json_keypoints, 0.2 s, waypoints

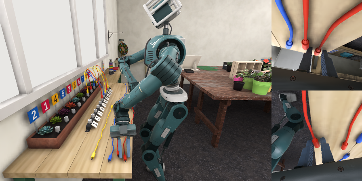R 246 73 15, 9 -48 -87, 99 17 1, 18. L 275 534 16, -10 70 -70, -99 -14 0, 21. Base. Camera 241 1014 466, -2 -94 -33, -100 2 1
{"right": {"points": [235.0, 130.6, 120.1, 226.7, 70.0, 15.0, 264.4, 76.4, 15.4]}, "left": {"points": [287.0, 450.2, 100.2, 254.3, 531.5, 15.6, 295.4, 537.3, 15.5]}, "base": [0.0, 0.0, 0.000]}

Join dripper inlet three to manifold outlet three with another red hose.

{"right": {"points": [235.5, 130.5, 117.2, 226.8, 70.1, 12.1, 264.4, 76.4, 12.3]}, "left": {"points": [287.2, 451.1, 99.1, 254.5, 532.3, 14.5, 295.6, 538.1, 14.3]}, "base": [0.0, -0.1, 0.000]}
